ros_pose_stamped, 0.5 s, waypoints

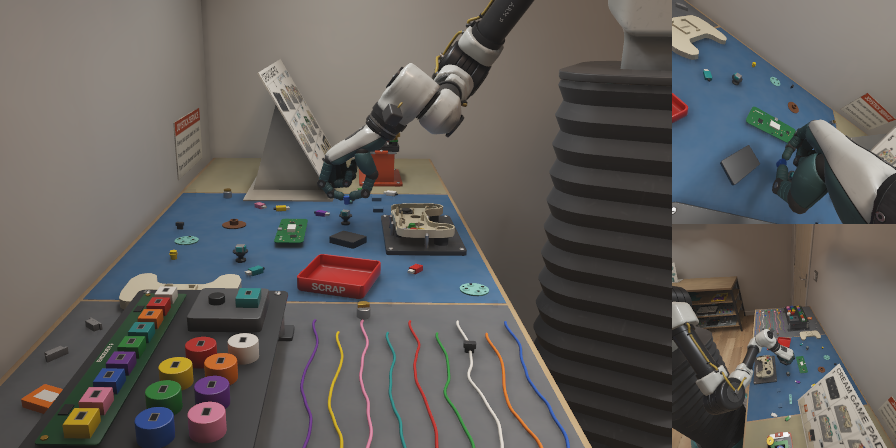R 277 -460 59, 0 -1 -100, 34 -94 0, 1, tips 18 34 106, 18 57 108, 7 43 70, -9 40 62, -21 40 56. Base. Camera 1219 76 372, -82 -48 -31, -51 86 0
pose: {position: {x: 0.2774, y: -0.4603, z: 0.0595}, orientation: {x: 0.985, y: 0.171, z: -0.002, w: 0.003}}
gripper: {position: 0.0012}
thumb: {thumb_x: 0.0179, thumb_y: 0.0339, thumb_z: 0.1062}
index: {index_x: 0.0185, index_y: 0.0570, index_z: 0.1077}
middle: {middle_x: 0.0067, middle_y: 0.0432, middle_z: 0.0698}
ring: {ring_x: -0.0094, ring_y: 0.0405, ring_z: 0.0621}
little: {little_x: -0.0213, little_y: 0.0402, little_z: 0.0559}
base: {forward: 0.0000, left: 0.0000, turn_left: 0.000}

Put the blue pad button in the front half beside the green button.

pose: {position: {x: 0.2762, y: -0.3578, z: 0.0550}, orientation: {x: 0.976, y: 0.216, z: -0.001, w: 0.002}}
gripper: {position: 0.0000}
thumb: {thumb_x: 0.0181, thumb_y: 0.0352, thumb_z: 0.1055}
index: {index_x: 0.0194, index_y: 0.0549, index_z: 0.1072}
middle: {middle_x: 0.0066, middle_y: 0.0432, middle_z: 0.0697}
ring: {ring_x: -0.0095, ring_y: 0.0405, ring_z: 0.0620}
little: {little_x: -0.0211, little_y: 0.0402, little_z: 0.0558}
base: {forward: -0.0001, left: 0.0001, turn_left: 0.000}
